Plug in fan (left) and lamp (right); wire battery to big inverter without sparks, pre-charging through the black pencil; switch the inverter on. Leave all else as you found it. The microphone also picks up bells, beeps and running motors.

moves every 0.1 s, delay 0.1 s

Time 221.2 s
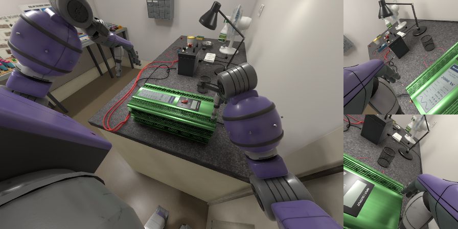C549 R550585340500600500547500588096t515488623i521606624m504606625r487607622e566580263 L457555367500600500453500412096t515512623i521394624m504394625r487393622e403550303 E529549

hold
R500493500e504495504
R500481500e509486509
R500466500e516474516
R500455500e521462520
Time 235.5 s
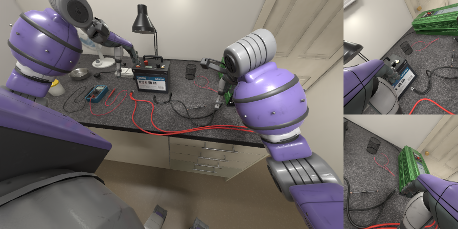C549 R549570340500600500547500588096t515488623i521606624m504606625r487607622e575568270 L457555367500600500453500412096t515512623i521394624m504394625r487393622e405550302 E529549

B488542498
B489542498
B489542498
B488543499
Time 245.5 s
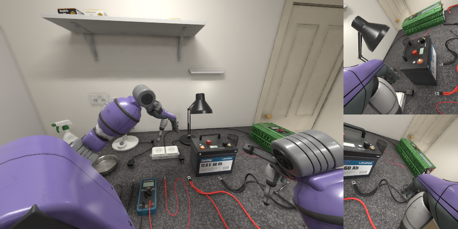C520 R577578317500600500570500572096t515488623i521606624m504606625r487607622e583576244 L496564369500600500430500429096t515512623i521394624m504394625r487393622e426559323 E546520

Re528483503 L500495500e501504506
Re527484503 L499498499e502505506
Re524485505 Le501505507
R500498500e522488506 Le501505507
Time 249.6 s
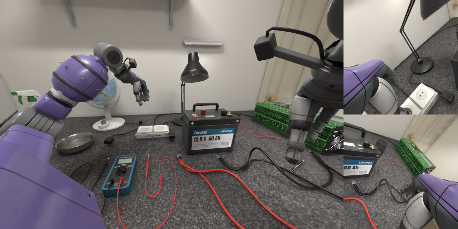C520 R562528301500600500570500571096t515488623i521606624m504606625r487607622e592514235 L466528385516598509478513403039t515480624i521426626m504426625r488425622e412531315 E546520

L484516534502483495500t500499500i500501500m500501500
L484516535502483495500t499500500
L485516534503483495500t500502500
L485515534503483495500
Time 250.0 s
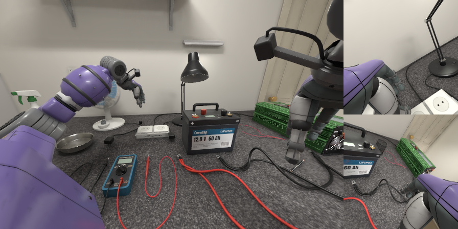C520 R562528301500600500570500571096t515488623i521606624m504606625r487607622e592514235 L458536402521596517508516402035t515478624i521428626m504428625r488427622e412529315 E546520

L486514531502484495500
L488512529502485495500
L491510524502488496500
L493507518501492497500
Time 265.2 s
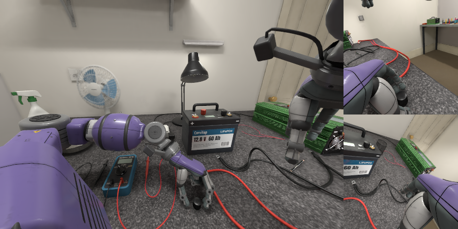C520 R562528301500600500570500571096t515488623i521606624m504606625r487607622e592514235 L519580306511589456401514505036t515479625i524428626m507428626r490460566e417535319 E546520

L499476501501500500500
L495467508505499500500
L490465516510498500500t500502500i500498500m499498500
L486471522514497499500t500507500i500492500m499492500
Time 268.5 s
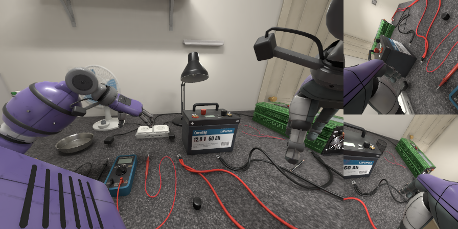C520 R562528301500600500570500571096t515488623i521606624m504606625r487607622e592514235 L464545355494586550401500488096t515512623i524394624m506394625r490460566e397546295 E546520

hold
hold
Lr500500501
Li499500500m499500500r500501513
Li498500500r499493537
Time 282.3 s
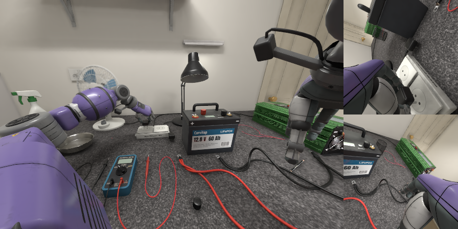C520 R562528301500600500570500571096t515488623i521606624m504606625r487607622e592515235 L460564404487587548401494485030t515474624i521429625m504429625r488435622e413534315 E546520

L499504502500499500500
L499505502
L499505501t501475492m501511496
L500504500
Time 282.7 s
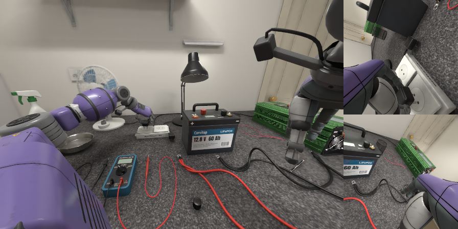C520 R562528301500600500570500571096t515488623i521606624m504606625r487607622e592515235 L460565405487587548401493485030t515474624i521429625m504429625r488435622e413534316 E546520

L500505500
L500505500
L500506500
L500506500
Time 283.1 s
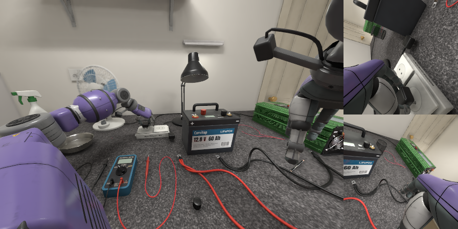C520 R562528301500600500570500571096t515488623i521606624m504606625r487607622e592515235 L460567405487587548401493485030t515474624i521429625m505429625r488435622e413534315 E546520

L500507500
L500508500
L499509500t504474492
hold
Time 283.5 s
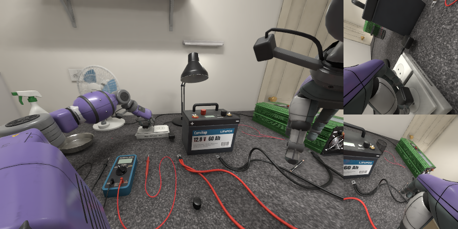C520 R562528301500600500570500571096t515488623i521606624m504606625r487607622e592515236 L460569405487587548401494484030t514475624i521430625m505429625r488435622e412535315 E546520

hold
hold
L500505501t505466487i499521493m500513496
L500507500t506462484i499524492m500515495
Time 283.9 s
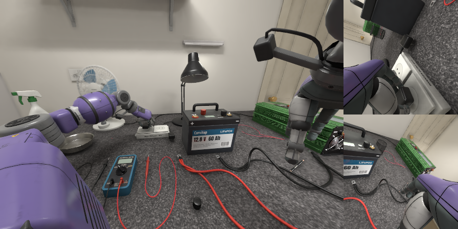C520 R562528301500600500570500571096t515488623i521606624m504606625r487607622e592515236 L460569405487587548401494484030t514475624i521430625m505429625r488435622e412535315 E546520

L500509500
L499511500
L499513500
L499514500
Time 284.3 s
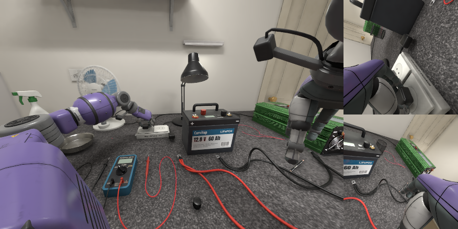C520 R562528301500600500570500571096t515488623i521606624m504606625r487607622e592515236 L460570405487586549401495484030t514474624i520430625m504429625r487435622e412535315 E546520

L499516500t506461483i500522493m500513496
L499518500
L499520500
L499522500
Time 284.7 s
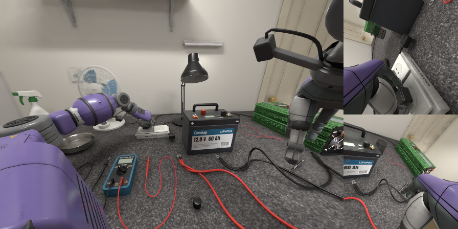C520 R562528301500600500570500571096t515488623i521606624m504606625r487607622e592515236 L460571405488586550401496484030t512474624i520430625m503429625r487435622e411535315 E546520

L498524500
L499523500
L499526500
L499528500
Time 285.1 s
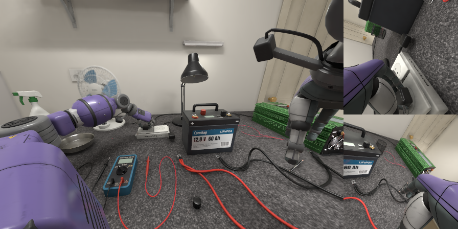C520 R562528301500600500570500571096t515488623i521606624m504606625r487607622e592515237 L460572406488585551401497484030t512475624i520431625m503430625r487435621e411535315 E546520

L500502503499500500500
hold
hold
hold
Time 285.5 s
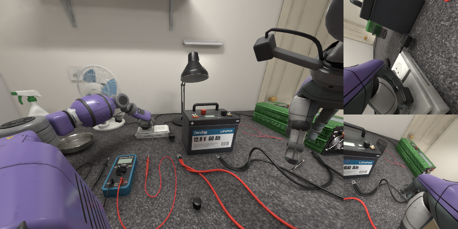C520 R562528301500600500570500571096t515488623i521606624m504606625r487607622e592515236 L460571405489585551401497483030t514475624i521431625m504430625r488435622e410535313 E546520

hold
L501504502
L501502502
L501497502
L501494502
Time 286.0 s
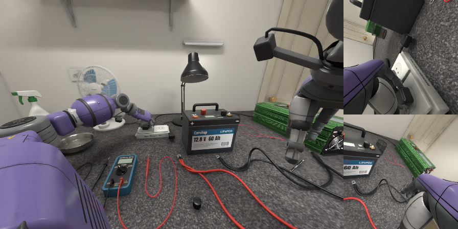C520 R562528301500600500570500571096t515488623i521606624m504606625r487607622e592515236 L460571405489585551401497483030t514475624i521431625m504430625r488435622e410535314 E546520

L501494502t504461483
L501494501
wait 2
L500500500500500500500
hold
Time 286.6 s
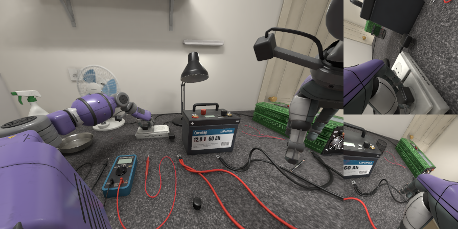C520 R562528301500600500570500571096t515488623i521606624m504606625r487607622e592514235 L460571405488586550401496484030t515475624i521430625m504429626r488435622e411535314 E546520

L500499500
Lt503461483i499523492m501514495
L500500500500500500500
hold
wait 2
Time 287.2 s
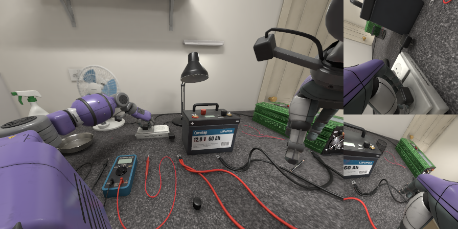C520 R562528301500600500570500571096t515488623i521606624m504606625r487607622e592515235 L460571405489586550401496484030t514475624i520430625m504429626r488435622e411535314 E546520

Lt502468488i500519494m500511496
Lt500487497i500507499m500504499
Lt500501500i500499500m500499500
Lt500501500r500498500
Lt500501500i500499500m500499500r500497500
Lt500501500i500498500m500498500r500497500
Lt500505500i500495500m500495500r500494500
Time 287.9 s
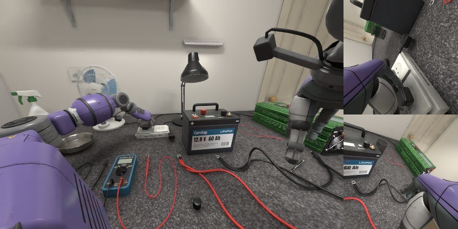C520 R562528301500600500570500571096t515488623i521606624m504606625r487607622e592515235 L460571405489586550401496484035t514477624i520428625m504427626r488433622e411535314 E546520

Lt500511500i500491500m500492500r500489500
Lt501508500i500494500m500495499
Lt501503500i501499500m500499499
hold
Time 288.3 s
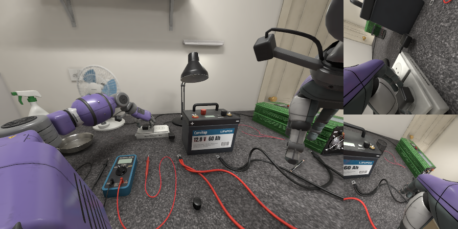C520 R562528301500600500570500571096t515488623i521606624m504606625r487607622e592515235 L460571405489586550401496484051t514486624i520420625m504420625r488422622e411535314 E546520

hold
L500499500
L501488501501500500500
L503475501
L513471494501501498500
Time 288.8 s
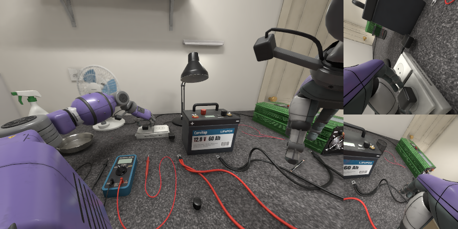C520 R562528301500600500570500571096t515488623i521606624m504606625r487607622e592515235 L460568405489586550401496484049t515485624i521421625m504421625r488421622e411535314 E546520

L525477486501502497500
L535486480500503496500
L540495478500503495500
L542500477500504494500
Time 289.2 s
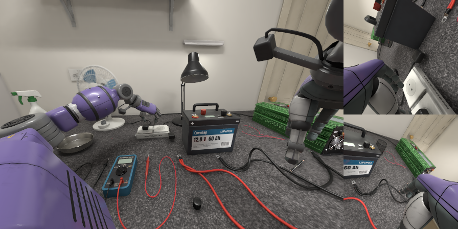C520 R562528301500600500570500571096t515488623i521606624m504606625r487607622e592515236 L472559399494586551401501487049t515485624i521421625m504421625r488421622e412534314 E546520

L541501477500504494500
L537502479500503495500
L534504482500503495500
L525509489
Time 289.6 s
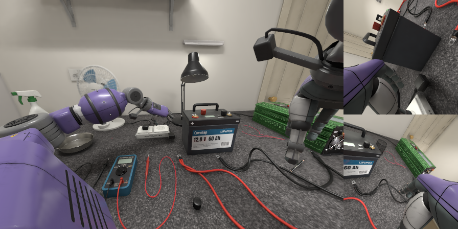C520 R562528301500600500570500571096t515488623i521606624m504606625r487607622e592515236 L489560390503585552401509492049t515485624i521421625m504421625r488421622e412534315 E546520

L517513495
L509510499500501499500
hold
hold
